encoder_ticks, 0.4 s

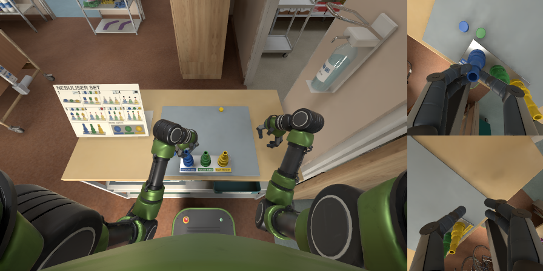R joints 20 2 127 37 -105 133, 454 -289 991, 0 0 -100, -72 -70 0, 33, tips 0 -25 146, 12 25 147, -12 25 147. L joints -20 -4 130 21 -96 147, 404 76 965, -3 9 -100, 50 -86 -9, 10, tips 0 13 144, 12 -14 146, -12 -13 146. Torso joints 663. Base. Head 0 60. Camera 99 -1 1652, 50 0 -87, 0 -100 0
2277,2069,3490,2470,856,3564,33,0,-25,146,12,25,147,-12,25,147,1825,1997,3524,2286,954,3721,10,0,13,144,12,-14,146,-12,-13,146,663,0,0,2048,2048,2733

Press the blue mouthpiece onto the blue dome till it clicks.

2277,2070,3489,2470,856,3564,33,0,-26,146,12,25,147,-12,24,147,1826,1990,3515,2286,969,3714,0,0,-8,134,12,7,136,-12,6,138,663,0,0,2048,2047,2733
